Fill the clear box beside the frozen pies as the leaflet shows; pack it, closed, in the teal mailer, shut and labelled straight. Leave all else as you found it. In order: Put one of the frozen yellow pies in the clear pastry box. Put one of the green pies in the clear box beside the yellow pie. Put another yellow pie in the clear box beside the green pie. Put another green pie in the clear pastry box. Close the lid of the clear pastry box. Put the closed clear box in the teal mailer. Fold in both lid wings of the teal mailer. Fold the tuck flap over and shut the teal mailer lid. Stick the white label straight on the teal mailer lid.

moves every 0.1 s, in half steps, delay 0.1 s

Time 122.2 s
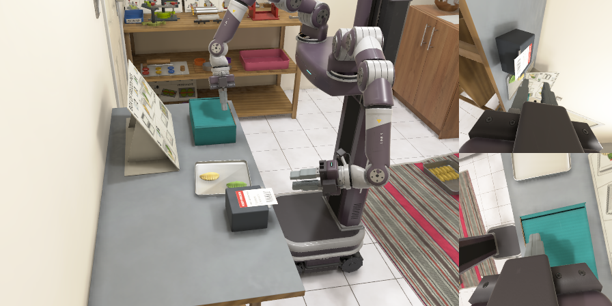C534 R497694613512591461401507486000e526586658 L545687493405525520474403496028e602618524

L496520505
L494536506
L492546505
L490544507501498502500
L487538506
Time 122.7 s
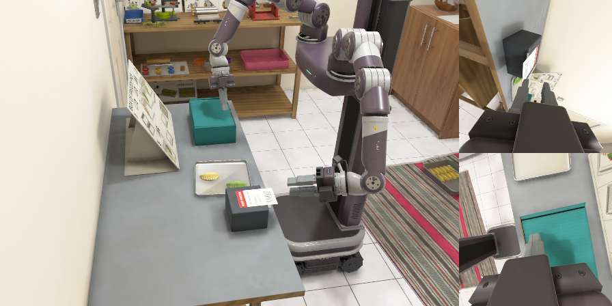C534 R497694613512591461401507486000e526586658 L543696494405524520474403496028e600628524

L481526508
L472514509
L468506509
L468506509
L474504507
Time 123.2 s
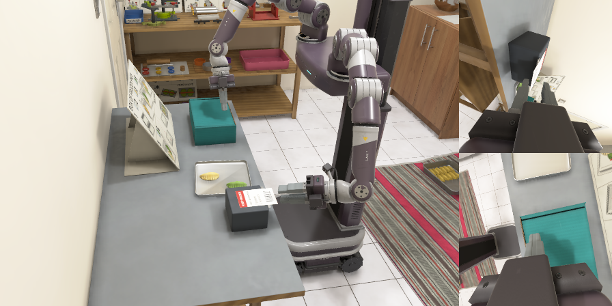C534 R497694613512591461401507486000e526586658 L536702496405524520475403495028e595632525

L484502505
L493500504
hold
hold
L501496502500500500471
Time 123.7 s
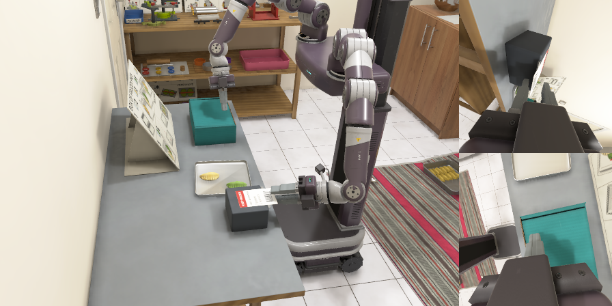C534 R497694613512591461401507486000e526585658 L532703497405524520475403495028e594633525

hold
hold
hold
hold
hold
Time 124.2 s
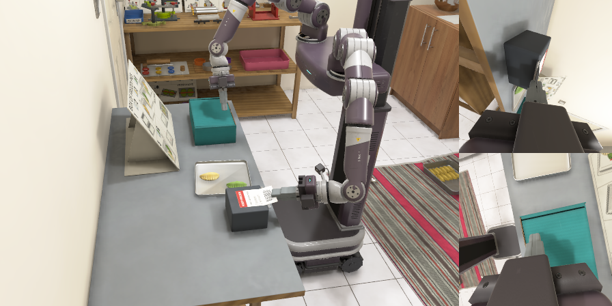C534 R497694613512591461401507486000e526586658 L532703497405523520475403495000e594633525

R497482502 L502496503
R488462503 L501492502
R476436511498500501500 L499482503
R464416521497500502500 L498474504
R451414539496498505500 L498468504
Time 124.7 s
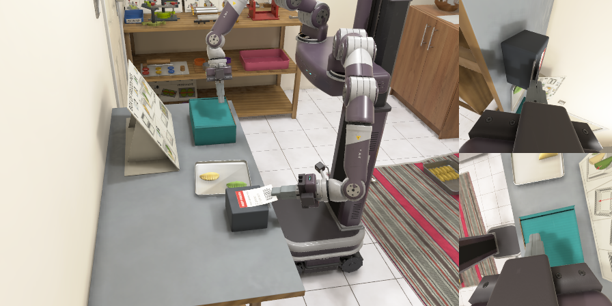C534 R491679616510591459401505486000e528579662 L532699497405524520475403495000e593629525

R443426559494498506500 L497462502
R440450580 L494454502
R441476596497500502500 L492450503
R446498597496500505500 L490452514
R455510592498498504500 L487456528
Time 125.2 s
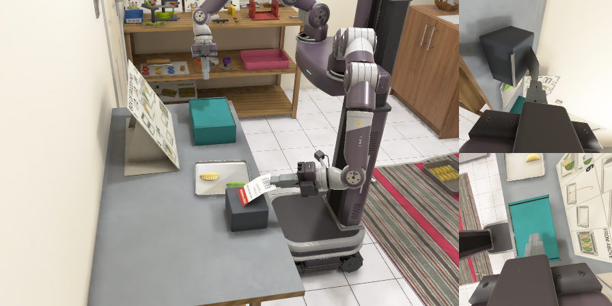C534 R476671636507589455401501485000e525576677 L530688497405524519474403495000e592617525

R471514569 L481468555
R483512544 L475482583
R493506522 L471492602
L469494613
L468496619e461474540
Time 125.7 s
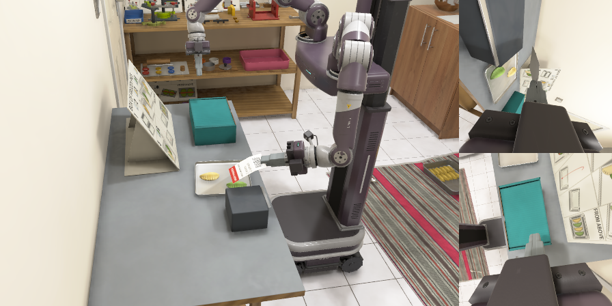C534 R471673647508589455401500484000e521579683 L523684520405525519474403495000e585605532

L466498620499502503500e457482544
R502498503498500501500 L464498621
L466496620
R503500501 L467498622
L467498622
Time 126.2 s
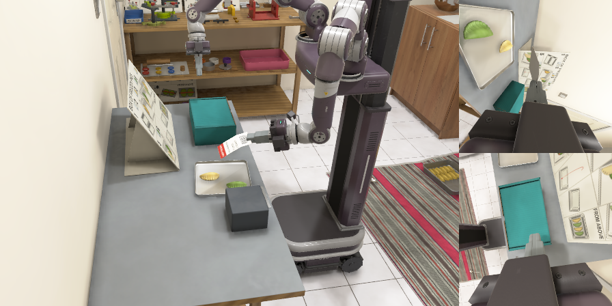C534 R472673647507589455401500484000e521579683 L513684552405524519475403496000e572601545

R501498502 L466496620
L466496620
L467496622
L467496622501500502500
L467496622
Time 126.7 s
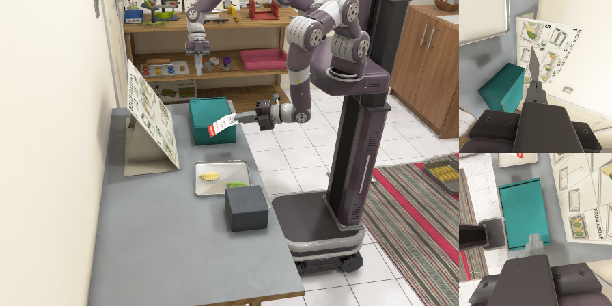C534 R471673647507589455401500484000e521579683 L504683584405525519474403496000e552601568

L467498622
L467496622
L469496621
L470496615
L473496606503500501500
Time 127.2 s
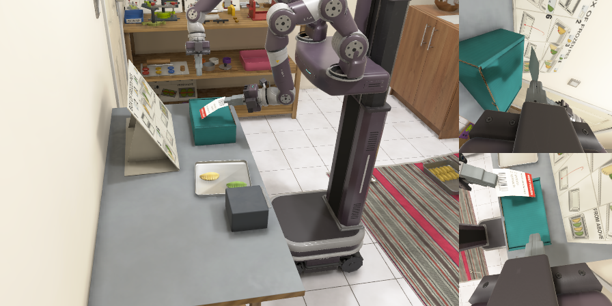C534 R471673647507589455401500484000e521579683 L496683616405524519474403497000e543601605

L480496580
L488498551
L494498523
hold
L502498499
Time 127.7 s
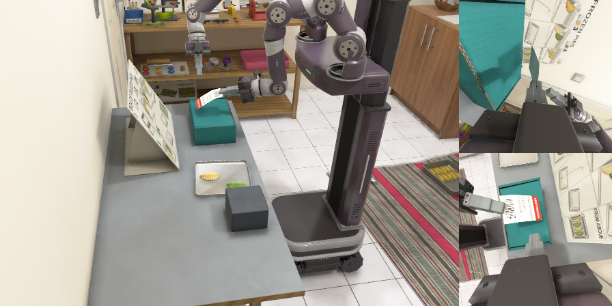C534 R471673647507589455401500484000e521579683 L492683628405524519475403496000e544600618

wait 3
R503498498 L502498499
L501498497
R503498498
hold
hold
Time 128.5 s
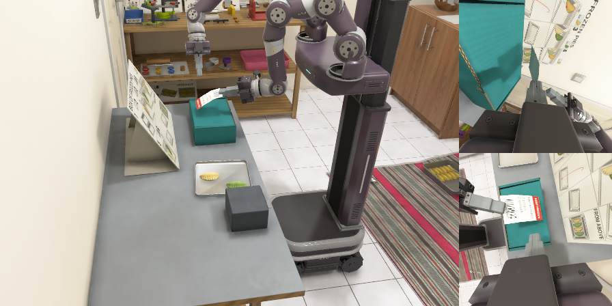C534 R472673647507589455401500484000e521579682 L492683628405524519475403496000e544600618

hold
R503502493 L504506499
R504508483 L504514499500502500500
R507520467 L504524499
R508532450 L506532498
R510540439 L509534499
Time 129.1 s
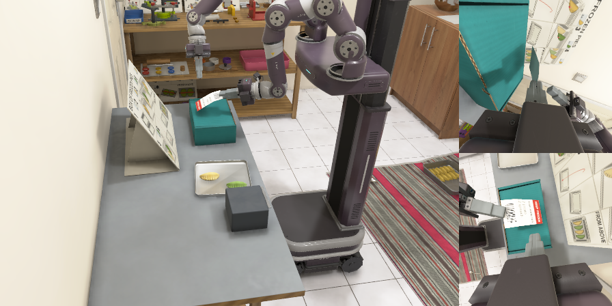C534 R472677642507589455401500484000e520582678 L493687628405524520475403496000e543606618

R510542434501502502500 L510530501
R511544440 L513528501
R511544450 L513526501
R506542470 L513522501500502500500
R503542486 L510520501
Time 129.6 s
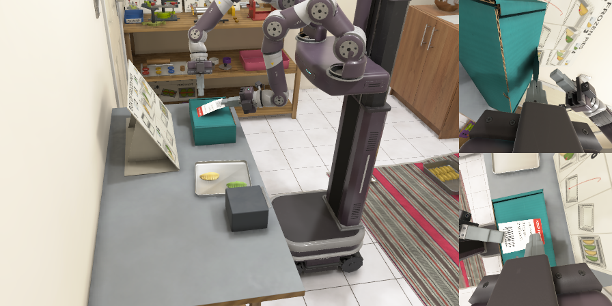C534 R474689626507589456401500485000e518591669 L495695628405524520475403496000e542614619

R501538494 L506516501
R502532499 L504510502
R503526501 L503504501
R503522501 L500502500
R503520501
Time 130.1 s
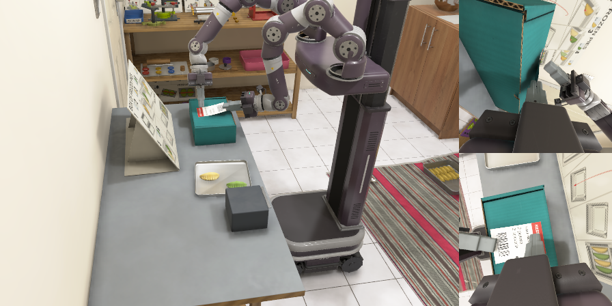C534 R474699625507589456401500485000e516598668 L496699628405524521475403496000e542617619

R500518500 L500498500
R500512500
R503508501
L502498499
L502498499500500500500
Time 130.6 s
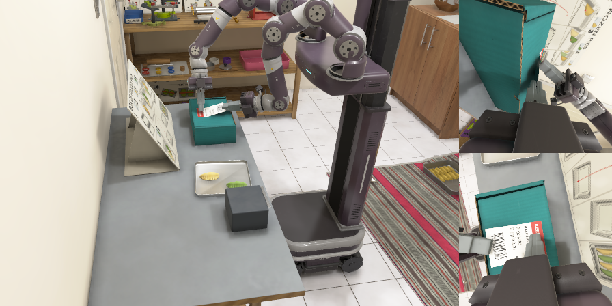C534 R474702625506589455401499485000e516600668 L495699628405524521475403496000e542617619

hold
hold
L502498499500500500513
hold
hold
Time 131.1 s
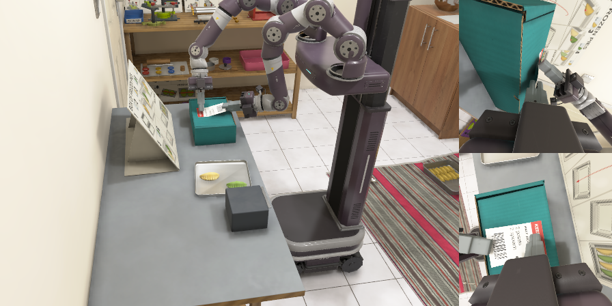C534 R474702625506589455401499485000e516600668 L495699628405524521474403496013e542617619

hold
hold
hold
R503508501
L500496500
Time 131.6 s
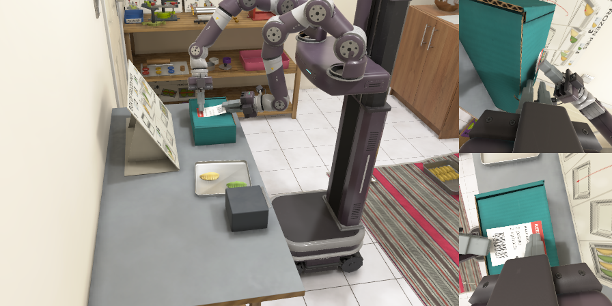C534 R474702625506589455401499485000e516600668 L496699628405524521474403496013e542617619

L506494501
L514492500
L523490499
L532488498
R503504501 L537484490
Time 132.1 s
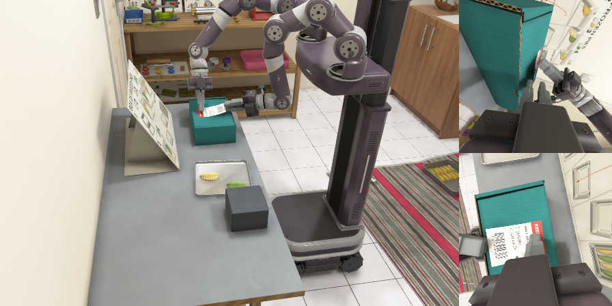C534 R474702625506589455401499485000e515600668 L499697628405524521474403496013e543615619

R503500501 L540480477
R506492501 L540472462
R513482501 L540466448
R525478502 L536466448
R542486506 L527474461
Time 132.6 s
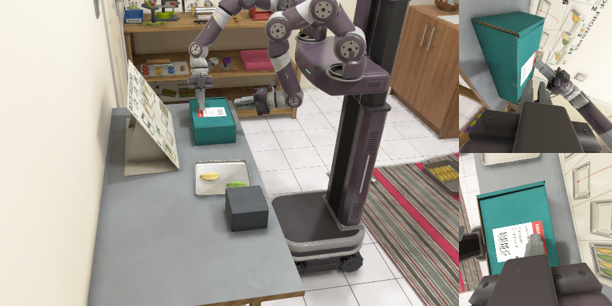C534 R476700626506589455401500485000e517596668 L509690618405525521474404496013e544610608

R543500508 L515484476
R532510505
R519516504 L502498499
R511518502
R507516503
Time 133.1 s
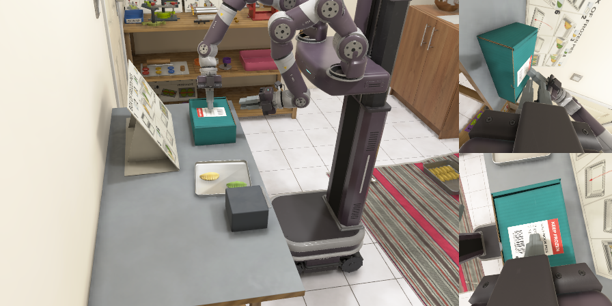C534 R484702627506589455401500485000e518594667 L512688614405524521474403496013e544609603

hold
R506504501
R506498501
R511488502
R517478504
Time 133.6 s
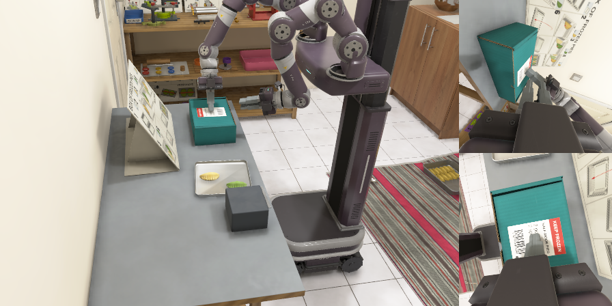C534 R484702627506589456401500485000e519593667 L512688614405524521474403496013e544609603

R529480505
R540492507
R540504507
R529514505
R516518502
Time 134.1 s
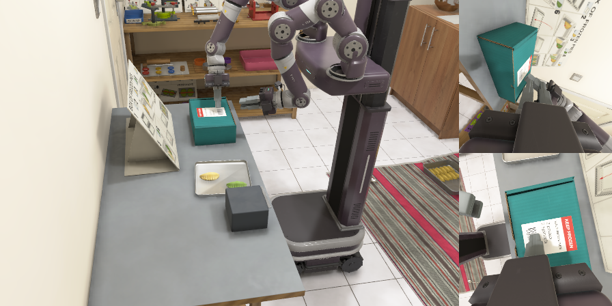C534 R492700628506589455401499485000e521588667 L512687614405524521474403496013e544609603

R510518501
R506512501
R506508501
R506502501
R506494501
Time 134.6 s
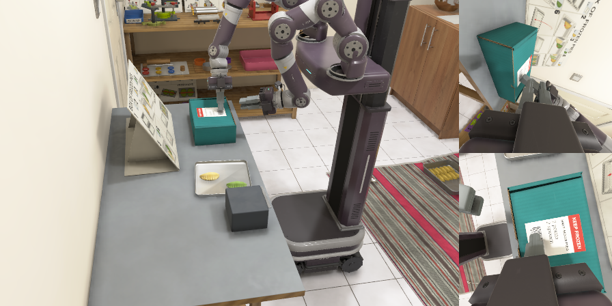C534 R494702628506589455401499485000e521589667 L512688614405524521474403496013e544609603

R503476501
R503454501
R503446501
R503454501
R503470501
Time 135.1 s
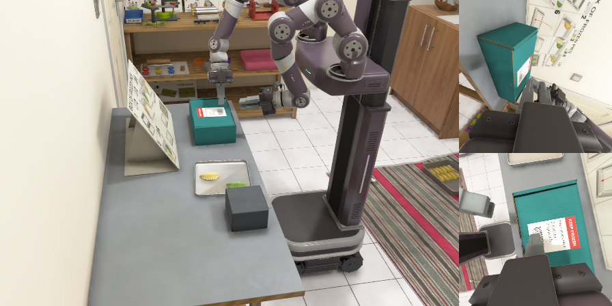C534 R494693628506589455401499485000e524581668 L512687614405524521474403496013e544609603

hold
hold
hold
hold
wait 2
L501498502
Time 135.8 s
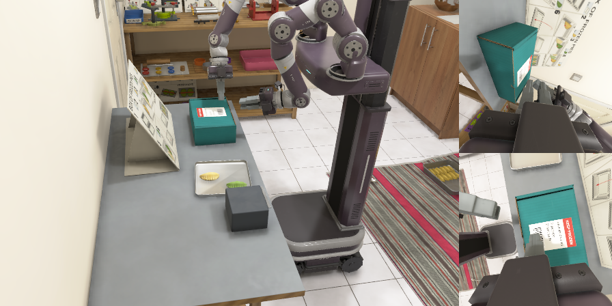C534 R494691628506589456401500485000e525580668 L512687614405524521474403496013e544609603

hold
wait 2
R504492509500500500540 L503496493500500500540
R504486521500500500540 L501490483500500500540
R507476536500500500540 L499484469498500501540
R510468548500500500529 L499478458498500501514
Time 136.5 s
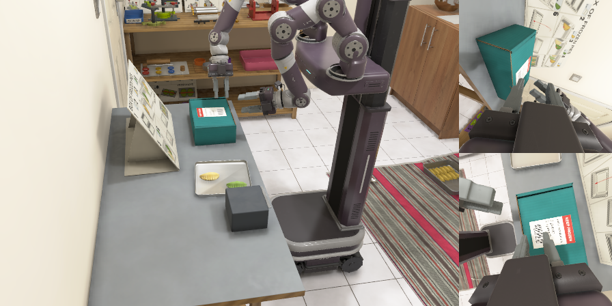C534 R495688633506589455401500485040e526577671 L512686611405524521475403496053e545607597

R511462557 L499474448
R513460563 L499472443
R512460562 L498472446
R510464556 L498476453
R508474542 L499482465
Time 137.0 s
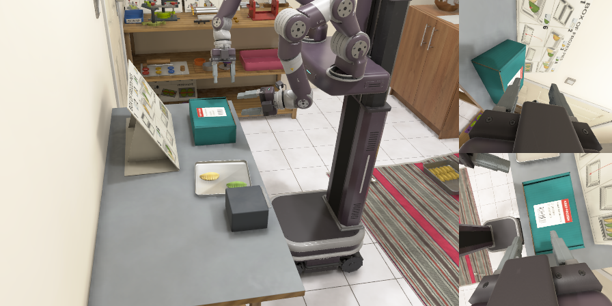C534 R497677649506589455401499486059e531568682 L511679596405524521475403496060e550599577

R506484527 L497486478
R504492514 L501494490
hold
hold
hold
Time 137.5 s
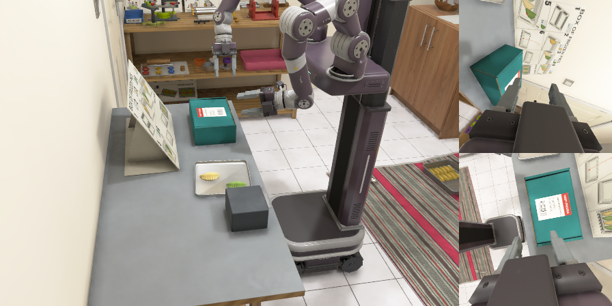C534 R498676652506589455401500485059e532566684 L510678594405524521475403496060e552597574

hold
hold
hold
hold
hold
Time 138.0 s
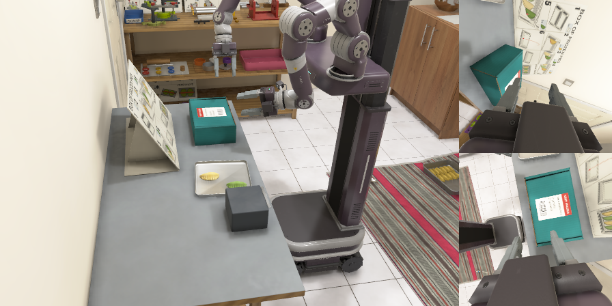C534 R498676652506589455401500485059e532566684 L510678594405524521475403496060e552597574

hold
hold
hold
hold
hold
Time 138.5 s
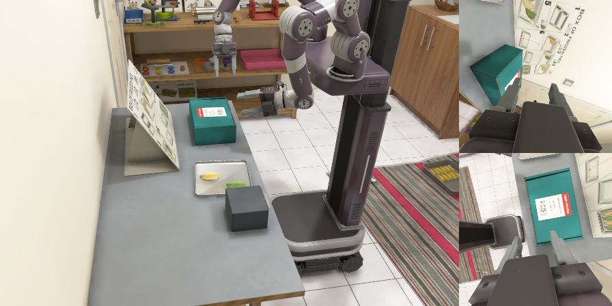C534 R498676652506589455401500485059e532566684 L510678594405524521475403496060e552597574

done
